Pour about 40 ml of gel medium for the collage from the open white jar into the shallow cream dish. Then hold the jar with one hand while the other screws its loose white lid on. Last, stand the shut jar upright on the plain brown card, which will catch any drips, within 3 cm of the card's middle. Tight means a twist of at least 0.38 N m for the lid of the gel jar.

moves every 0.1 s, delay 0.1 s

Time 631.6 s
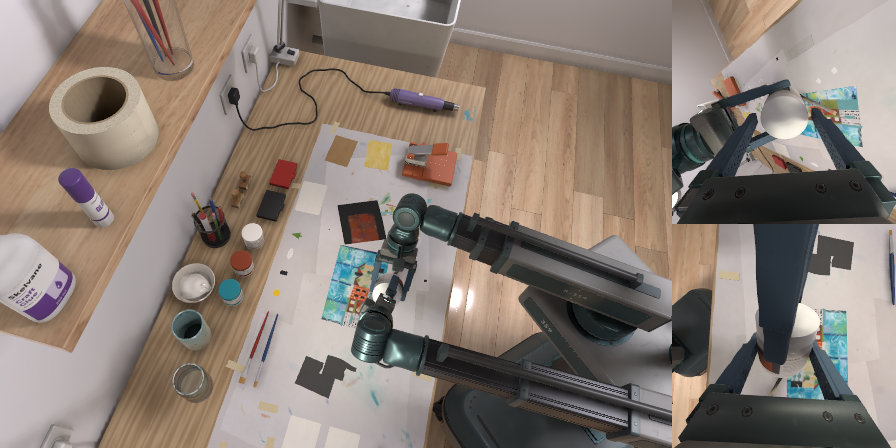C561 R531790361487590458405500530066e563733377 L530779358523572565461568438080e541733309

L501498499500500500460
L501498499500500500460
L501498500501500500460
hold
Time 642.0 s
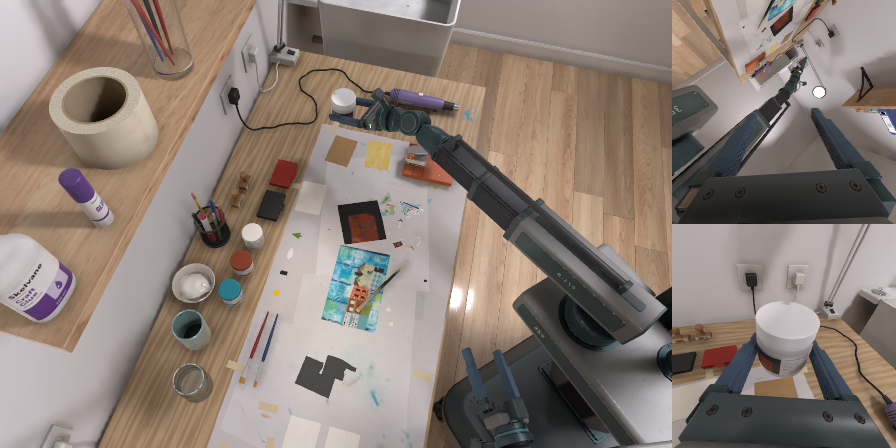C561 R500770492422536552555500583066e565747439 L574754317481511598416447490080e611747258

R501524500e499523501 L501524499e499523500
R500523499e499523500 L501524499e499523500
R500524499e499523500 L500525499e499523500
R501524499e500523500 L500525499e499523500
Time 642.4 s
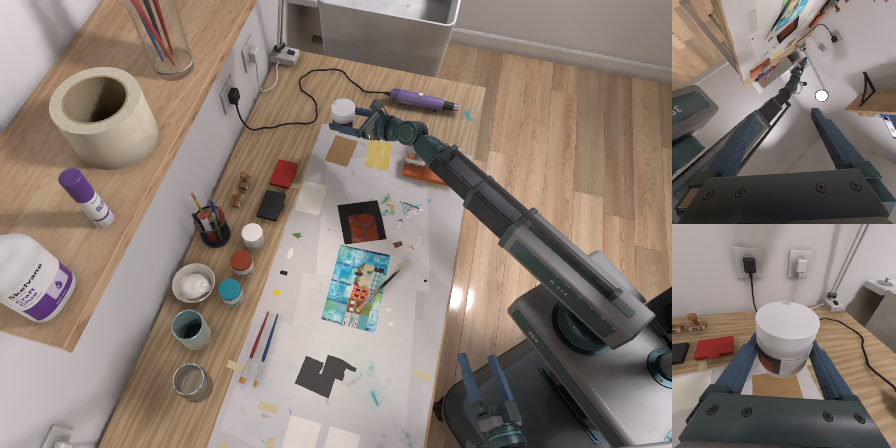C561 R500780492422536552555500583066e565757439 L574764317481511598416447490080e611757258

R501523499e500523500 L501524500e499523500
R501523500e500523500 L501524500e500523500
R501524500e499523501 L501525499e499523500
R501524500e500523500 L501524499e499523500
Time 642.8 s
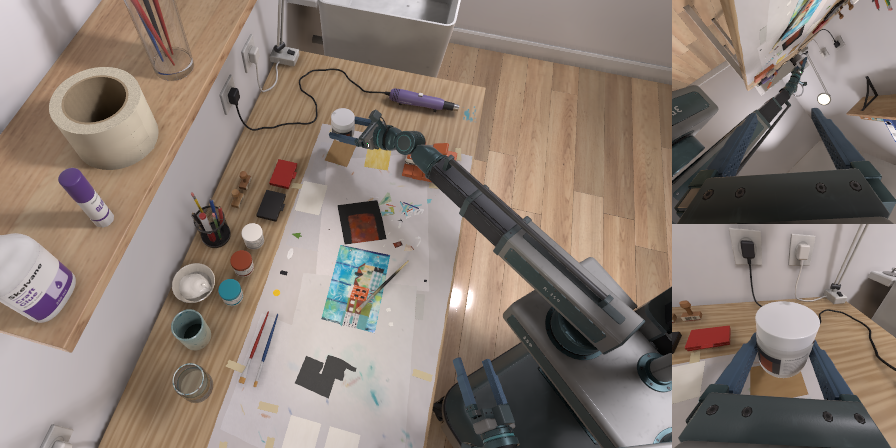C561 R500790492422536552555500583066e565767439 L574774317481511598416447490080e611767258

R501523499e500523500 L501524499e499523500
R501523499e500523500 L501524500e499523500
R501523499e500523500 L501524500e499523500
R500520500e500523500 L501521499e499523500
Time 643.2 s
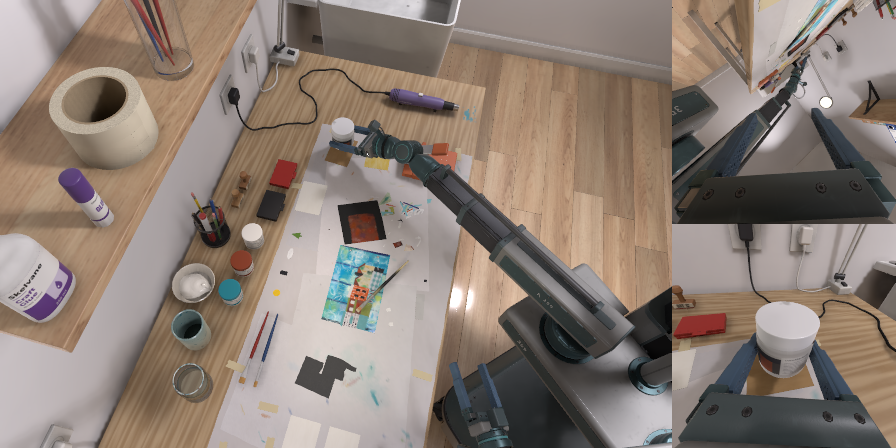C561 R500800492422536552555500583066e565777439 L574784317481510598416447490080e611777258

R500515500e501521499 L500516499e499521499
R501509499e501513500 L500510499e499513500
hold
hold
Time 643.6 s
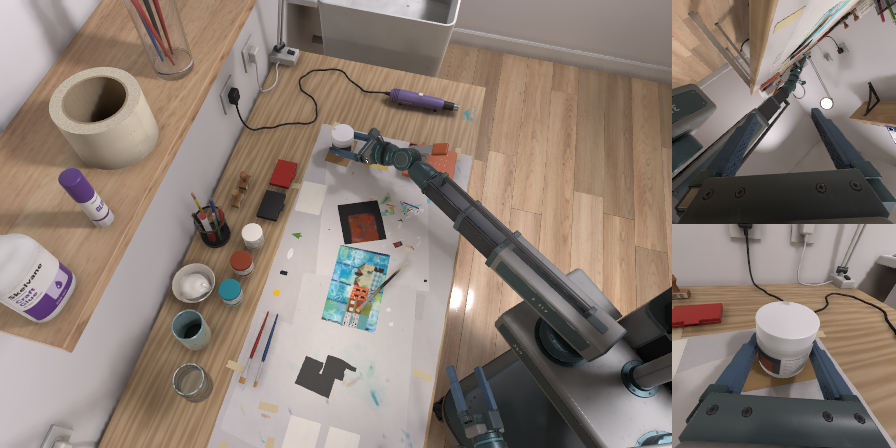C561 R500805491422535552555500583066e566783439 L574789317481509598416447489080e611783258

hold
hold
hold
hold
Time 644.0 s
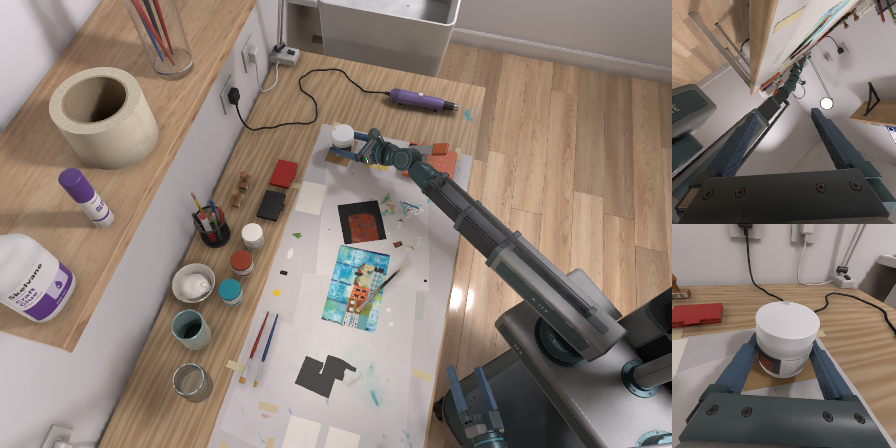C561 R500805491422535552555500583066e566783439 L574789317481509598416447489080e611783258

R500499500 L501500500
R500500500 L501501500
R500501499 L501502499
R501502499e500504500 L501502499e499504500
